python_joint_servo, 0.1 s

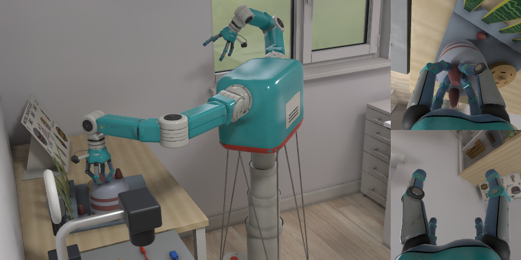R joints 97 91 -35 139 105 -98 30, 329 -278 434, 64 1 -76, 53 72 46, 126, tips 0 -73 123, 72 0 123, 0 72 123, -72 0 123. L joints 15 91 -12 86 91 -90 -156, 373 622 157, 1 1 -100, 91 41 1, 19, tips 0 15 123, 17 0 122, 0 -17 122, -16 0 123. Torso joints 438. Base. Camera -674 1853 920, 44 -82 -35, -89 -46 -5
right.servo_j([1.691, 1.594, -0.613, 2.431, 1.837, -1.709, 0.516])
right.gripper.move(0.126)
right.move_thumb(0.000, -0.073, 0.123)
right.move_index(0.072, 0.000, 0.123)
right.move_middle(0.000, 0.072, 0.123)
right.move_ring(-0.072, 0.000, 0.123)
left.servo_j([0.267, 1.595, -0.218, 1.497, 1.593, -1.574, -2.723])
left.gripper.move(0.019)
left.move_thumb(0.000, 0.015, 0.123)
left.move_index(0.017, 0.000, 0.122)
left.move_middle(0.000, -0.017, 0.122)
left.move_ring(-0.016, 0.000, 0.123)
torso.move(0.438)
base.move(0.000, 0.000, 0.000)

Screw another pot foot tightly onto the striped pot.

right.servo_j([1.691, 1.592, -0.614, 2.430, 1.836, -1.709, 0.516])
left.servo_j([0.270, 1.593, -0.220, 1.496, 1.591, -1.574, -2.719])
left.gripper.move(0.021)
left.move_thumb(0.000, 0.017, 0.123)
left.move_index(0.019, 0.000, 0.122)
left.move_middle(0.000, -0.019, 0.122)
left.move_ring(-0.018, 0.000, 0.123)
